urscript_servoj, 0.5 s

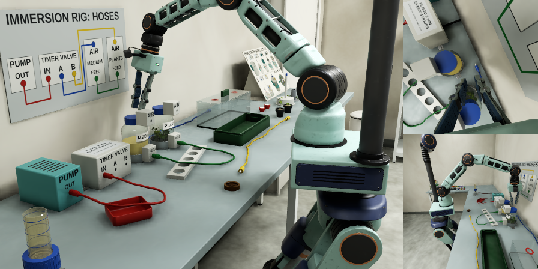R joints 23 42 -7 69 19 62 -99, 635 -241 175, 23 11 -97, 88 -45 16, 23. Torso joints 368. Base. Camera 111 1126 495, 20 -94 -29, -98 -21 -1
servoj([0.3944, 0.7380, -0.1245, 1.1969, 0.3276, 1.0787, -1.7352])
rq_move(212)
set_torso([0.368])
set_base([0.000, 0.000, 0.0000])

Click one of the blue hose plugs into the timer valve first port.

servoj([0.4320, 0.9299, -0.0714, 1.0388, 0.3124, 1.0415, -1.8767])
